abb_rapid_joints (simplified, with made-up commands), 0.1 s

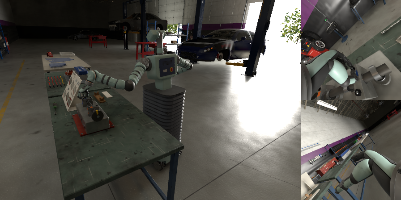R joints -6 73 -23 111 23 35 97, 402 -275 149, 21 98 -5, 98 -20 9, 81, tips 13 -10 103, 18 89 104, 3 90 105. L joints -33 53 62 92 67 -102 82, 118 778 165, 0 0 -100, 5 -100 0, 6, tips 15 -26 90, 15 -52 91, 5 -36 62. Torso joints 228. Base. Camera -1099 1230 666, 66 -64 -38, -69 -72 2
T_ROB_R: MoveAbsJ [-6.3,73.2,-23.4,111.4,23.4,35.1,97.4], v10, fine, tool0;
T_ROB_R: g_MoveTo 80.6;
T_ROB_R: Set_thumb [12.6,-10.3,103.3];
T_ROB_R: Set_index [17.8,89.0,104.3];
T_ROB_R: Set_middle [3.4,89.6,105.3];
T_ROB_L: MoveAbsJ [-32.8,52.6,62.0,92.5,67.4,-101.6,82.4], v10, fine, tool0;
T_ROB_L: g_MoveTo 5.6;
T_ROB_L: Set_thumb [14.7,-26.1,90.1];
T_ROB_L: Set_index [15.0,-52.1,91.4];
T_ROB_L: Set_middle [5.1,-36.4,61.9];
Set_torso [227.7];
Set_base [0.0,0.0,0.0];

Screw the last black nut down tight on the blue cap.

T_ROB_L: MoveAbsJ [-32.8,52.6,62.0,92.5,67.5,-101.6,82.4], v10, fine, tool0;
T_ROB_L: g_MoveTo 2.7;
T_ROB_L: Set_thumb [14.7,-29.1,90.1];
T_ROB_L: Set_index [15.0,-50.1,91.3];
T_ROB_L: Set_middle [4.8,-36.6,62.2];
